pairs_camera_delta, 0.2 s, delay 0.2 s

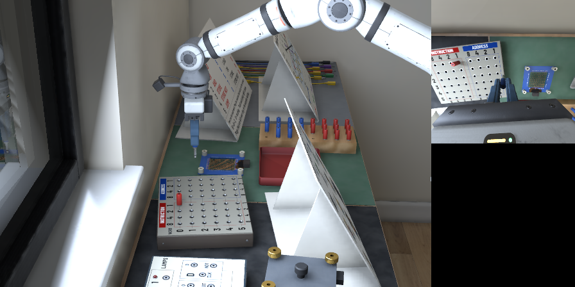R -53 -12 1730, 0 90 43, -3 -43 90, 12. Base. Camera 880, 0 -90 -43

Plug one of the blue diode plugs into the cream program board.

position x=-38 y=+32 z=-39 rotation rx=-0.1 ry=-1.1 rz=-0.7 grip=-12
